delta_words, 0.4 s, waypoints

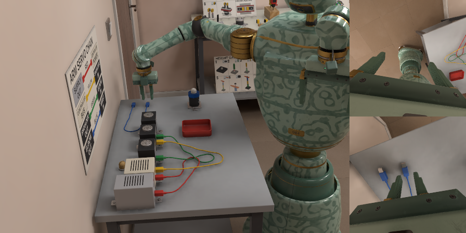R -177 779 1683, 2 100 0, 100 -2 -7, 30. L 369 481 936, 0 100 0, -84 0 54, 110. Base. Camera 829, -3 47 88, 100 6 0

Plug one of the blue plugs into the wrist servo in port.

R left 4 down 36 away 1 tipleft 1 L near 1 B500500500
